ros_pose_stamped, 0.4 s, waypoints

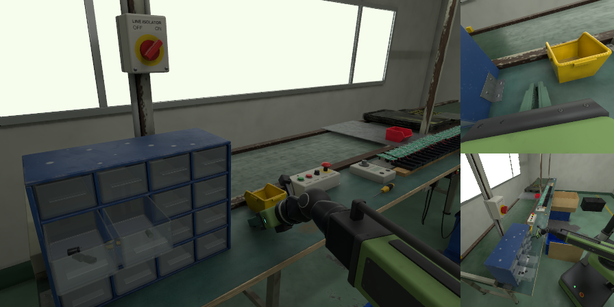R 454 -666 17, 57 -57 -59, -71 -71 0, 8. Camera 401 89 493, 16 -93 -33, -99 -17 0
pose: {position: {x: 0.4540, y: -0.6662, z: 0.0169}, orientation: {x: 0.825, y: -0.341, z: 0.417, w: 0.170}}
gripper: {position: 0.0081}

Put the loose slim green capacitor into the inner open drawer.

pose: {position: {x: 0.4535, y: -0.6663, z: 0.1193}, orientation: {x: 0.821, y: -0.340, z: 0.425, w: 0.173}}
gripper: {position: 0.0003}
